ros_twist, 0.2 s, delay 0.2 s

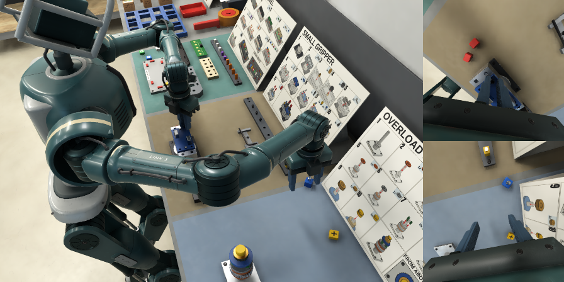R 568 -282 108, 0 -1 -100, 100 0 0, 63. L 309 86 90, 1 -1 -100, 60 -80 1, 14. Base. Camera 200 -889 938, 14 71 -69, 96 -26 -7

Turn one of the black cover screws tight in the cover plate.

right_twist: {linear: {x: 0.000, y: 0.000, z: 0.000}, angular: {x: 0.00, y: 0.00, z: 0.00}}
right_gripper: {position: 0.063}
left_twist: {linear: {x: 0.003, y: -0.003, z: 0.000}, angular: {x: 0.01, y: 0.03, z: 0.23}}
left_gripper: {position: 0.000}
cmd_vel: {linear: {x: 0.000, y: 0.000}, angular: {z: 0.00}}
